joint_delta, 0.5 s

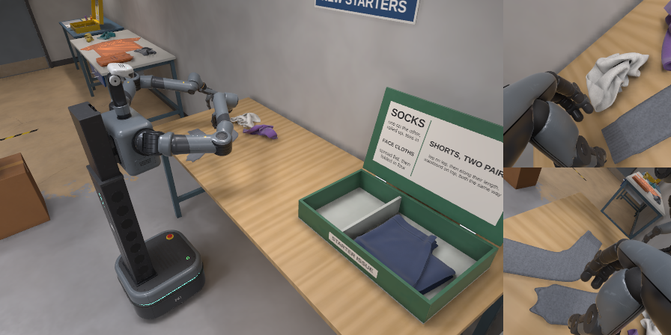R joints 68 52 -51 103 105 -71 -32, 540 -18 156, -1 1 -100, -6 100 1, 46, tips 17 16 123, 26 78 124, 6 79 124, -15 79 121. L joints 85 75 -87 99 74 -49 45, 688 268 152, 0 1 -100, -100 10 0, 48, tips 17 -14 124, 26 -79 124, 6 -78 125, -15 -79 121. Torso joints 569. Base. Camera -363 -1563 1076, 48 67 -56, 79 -61 -6

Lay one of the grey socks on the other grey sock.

R484393452393517456284500t500500500i500500500m500501500r500501500 L437438486415467575477499t500500500i500499500m500500500r500499500 T501 B500500500
